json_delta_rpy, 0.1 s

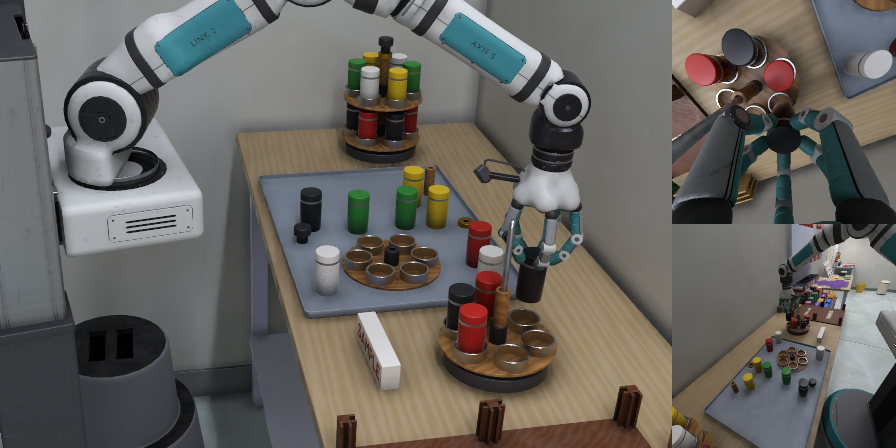R 651 -259 169, -3 -1 -100, 100 -4 -3, 35, tips 0 -26 146, 24 -8 146, 15 20 145, -15 20 145, -25 -8 145. Base. Camera -131 -1327 873, 34 82 -46, 93 -37 3

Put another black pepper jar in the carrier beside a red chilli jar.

{"arm": {"position": {"x": -1.4, "y": -0.2, "z": -5.8}, "grip": 0.13}}
